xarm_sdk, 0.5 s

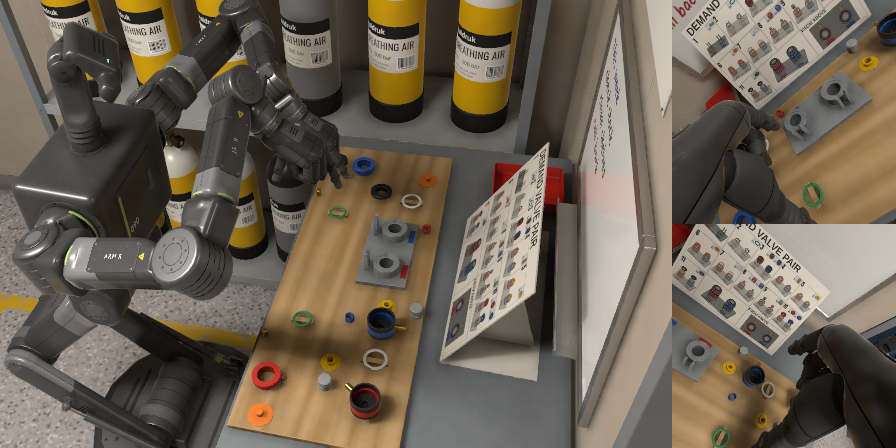R 437 20 1186, 0 0 -100, 100 0 0, 72, tips 15 -12 123, 15 106 124, 6 44 75, -10 40 66, -21 39 60. L 399 233 1023, 0 0 -100, -100 9 0, 72, tips 15 12 123, 15 -106 124, 6 -44 75, -10 -40 66, -21 -39 59. Base. Camera 755 -919 2049, -20 68 -70, 97 23 -5
right.set_servo_cartesian([437.1, 19.8, 1185.6, -180.0, 0.2, 90.0])
right.set_gripper_position(637)
right.move_thumb(15.1, -12.3, 123.0)
right.move_index(15.3, 105.6, 123.7)
right.move_middle(6.1, 43.7, 74.7)
right.move_ring(-9.7, 39.7, 66.0)
right.move_little(-21.2, 38.8, 59.6)
left.set_servo_cartesian([399.4, 233.5, 1022.9, 180.0, -0.2, -95.1])
left.set_gripper_position(637)
left.move_thumb(15.1, 12.3, 123.0)
left.move_index(15.3, -105.6, 123.7)
left.move_middle(6.1, -43.7, 74.5)
left.move_ring(-9.7, -39.9, 65.9)
left.move_little(-21.2, -38.9, 59.5)
base.move(0.0, 0.0, 0.0)

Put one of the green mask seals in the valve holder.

right.set_servo_cartesian([437.1, 18.2, 1185.6, -180.0, 0.1, 90.0])
right.set_gripper_position(636)
right.move_thumb(14.9, -12.0, 123.1)
right.move_index(15.6, 105.6, 124.2)
right.move_middle(5.9, 43.0, 75.0)
right.move_ring(-9.8, 39.7, 65.9)
right.move_little(-20.4, 38.4, 60.2)
left.set_servo_cartesian([399.3, 232.1, 1023.4, 180.0, 0.0, -95.1])
left.set_gripper_position(635)
left.move_thumb(15.0, 12.0, 123.1)
left.move_index(15.5, -105.6, 124.2)
left.move_middle(6.1, -43.9, 74.7)
left.move_ring(-9.7, -39.9, 65.8)
left.move_little(-20.6, -39.2, 59.1)
base.move(18.9, 59.8, 0.1)
